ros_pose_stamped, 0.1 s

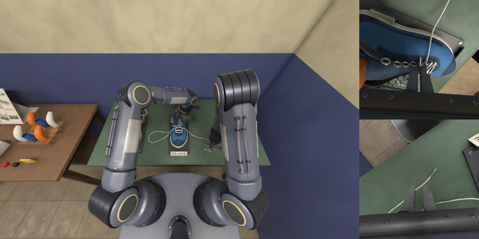R 350 -196 73, 0 0 -100, 44 90 0, 14. L 487 -3 139, -15 22 -96, -95 -30 8, 4. Base. Head 0 54. Camera 46 0 804, 59 0 -81, 0 -100 0
right_pose: {position: {x: 0.3502, y: -0.1964, z: 0.0725}, orientation: {x: 0.227, y: 0.974, z: 0.000, w: 0.002}}
right_gripper: {position: 0.0137}
left_pose: {position: {x: 0.4870, y: -0.0034, z: 0.1391}, orientation: {x: -0.797, y: 0.588, z: 0.129, w: 0.045}}
left_gripper: {position: 0.0040}
base: {forward: 0.0000, left: 0.0000, turn_left: 0.000}
head: {pan: 0.000, tilt: 0.942}

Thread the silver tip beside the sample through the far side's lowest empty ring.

right_pose: {position: {x: 0.3516, y: -0.2123, z: 0.0841}, orientation: {x: 0.132, y: 0.991, z: 0.001, w: 0.001}}
left_pose: {position: {x: 0.4874, y: -0.0042, z: 0.1385}, orientation: {x: -0.796, y: 0.591, z: 0.125, w: 0.044}}
left_gripper: {position: 0.0005}
